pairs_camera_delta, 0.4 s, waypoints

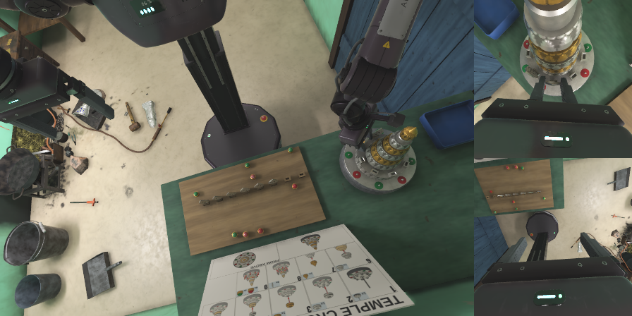R -290 -66 427, 19 31 93, -95 28 10, 110. L 364 -46 668, 55 40 73, -52 85 -8, 30. Base. Camera 778, -19 -31 -93

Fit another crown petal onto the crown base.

R: position x=+0 y=+0 z=+0 rotation rx=+0.0 ry=+0.0 rz=+0.0 | L: position x=-1 y=+1 z=+0 rotation rx=-0.2 ry=-0.1 rz=+0.2 grip=+15 | base forward=+0 left=+0 turn_left=+0.0
